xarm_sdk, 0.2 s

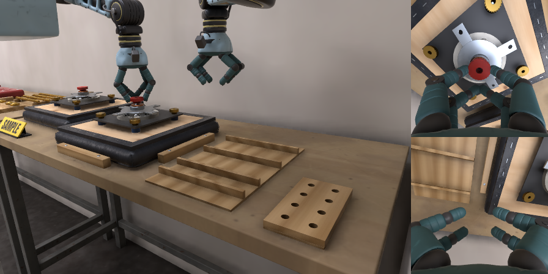R 464 -216 150, 0 0 -100, -18 98 0, 38, tips 19 -27 112, 19 27 111, -19 27 111, -19 -27 111. L 366 -5 122, 0 1 -100, -84 55 0, 31, tips 19 23 130, 19 -24 131, -19 -6 125, -19 5 125. Base. Camera -182 -669 255, 76 58 -30, 60 -80 -3
right.set_servo_cartesian([463.9, -215.9, 149.9, 179.8, 0.3, -169.7])
right.set_gripper_position(288)
right.move_thumb(18.6, -27.2, 111.5)
right.move_index(18.6, 26.9, 111.4)
right.move_middle(-18.6, 26.6, 111.0)
right.move_ring(-18.6, -26.7, 111.0)
left.set_servo_cartesian([366.0, -5.1, 121.8, 179.9, 0.6, -123.4])
left.set_gripper_position(233)
left.move_thumb(19.0, 23.0, 130.2)
left.move_index(18.6, -23.8, 130.8)
left.move_middle(-18.6, -5.6, 125.2)
left.move_ring(-18.6, 5.5, 125.2)
base.move(0.0, 0.0, 0.0)

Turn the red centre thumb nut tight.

right.set_servo_cartesian([463.7, -216.1, 149.2, 179.8, 0.3, -169.7])
right.move_thumb(18.6, -27.3, 111.3)
right.move_index(18.6, 27.7, 111.4)
right.move_middle(-18.6, 26.9, 111.1)
right.move_ring(-18.6, -26.4, 111.1)
left.set_servo_cartesian([372.3, -13.1, 122.1, 179.9, 0.5, -156.4])
left.set_gripper_position(119)
left.move_thumb(18.8, 1.3, 122.4)
left.move_index(18.6, 8.4, 116.6)
left.move_middle(-18.6, 6.4, 118.8)
left.move_ring(-18.6, -6.5, 118.8)
